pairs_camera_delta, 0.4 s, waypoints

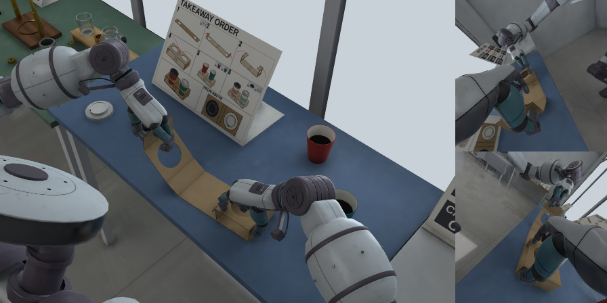R 31 164 1222, -15 58 80, -78 -57 27, 53, tips 21 8 153, 21 108 155, 9 54 93. L -187 -17 1297, 11 73 68, -78 -36 51, 29, tips 24 -24 133, 24 -92 135, 8 -55 93. Base. Camera 1067, 0 -68 -73

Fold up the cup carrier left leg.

R: position x=+1 y=+6 z=+9 rotation rx=-1.5 ry=+1.5 rz=-0.8 grip=-1 thumb thumb_x=+0 thumb_y=+0 thumb_z=+0 index index_x=+0 index_y=-2 index_z=+0 | L: position x=+64 y=+17 z=-57 rotation rx=+3.1 ry=-3.2 rz=+2.9 grip=-1 thumb thumb_x=+0 thumb_y=-1 thumb_z=+1 index index_x=+0 index_y=+0 index_z=+0 middle middle_x=+0 middle_y=+0 middle_z=+0 | base forward=+0 left=+0 turn_left=+0.0
